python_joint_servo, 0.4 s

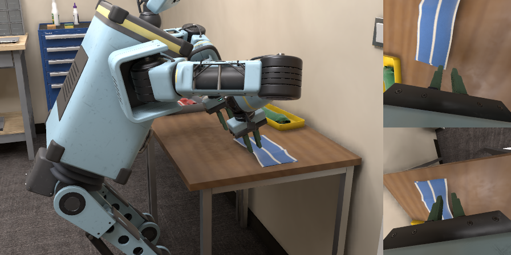R joints 130 48 -119 139 -124 65 8, 407 -164 847, 35 14 -93, -93 -1 -36, 21. L joints 122 26 -107 130 -121 74 18, 410 50 848, 35 -14 -93, -93 1 -36, 21. Torso joints 381. Base. Camera -175 -1351 1381, 28 90 -34, 95 -31 -1
right.servo_j([2.277, 0.836, -2.079, 2.426, -2.159, 1.127, 0.134])
right.gripper.move(0.021)
left.servo_j([2.123, 0.462, -1.871, 2.264, -2.118, 1.296, 0.312])
left.gripper.move(0.021)
torso.move(0.381)
base.move(0.000, 0.000, 0.000)

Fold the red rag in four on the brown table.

right.servo_j([2.333, 0.808, -2.109, 2.393, -2.073, 1.098, -0.105])
right.gripper.move(0.028)
left.servo_j([2.223, 0.628, -1.844, 2.285, -1.845, 1.293, 0.166])
left.gripper.move(0.025)
